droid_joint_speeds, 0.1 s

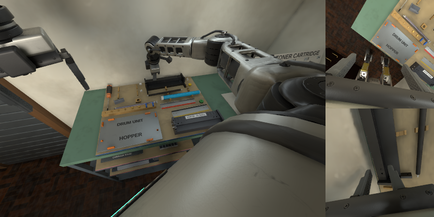R joints 79 44 -90 63 -106 68 -44, 604 -363 92, 27 -12 -96, -88 38 -29, 39. L joints 106 21 -82 96 -74 101 -102, 402 38 317, 0 0 -100, 0 -100 0, 110. Torso joints 471. Base. Head -38 51. Camera 100 -46 498, 50 -38 -78, -61 -79 0

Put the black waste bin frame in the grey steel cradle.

[-0.09, 0.09, 0.02, -0.12, 0.04, -0.13, -0.20, 0.65, 0.00, -0.01, 0.00, -0.01, 0.00, 0.00, 0.01, 0.00, 0.000, 0.000, 0.000, 0.00, 0.00, 0.00]
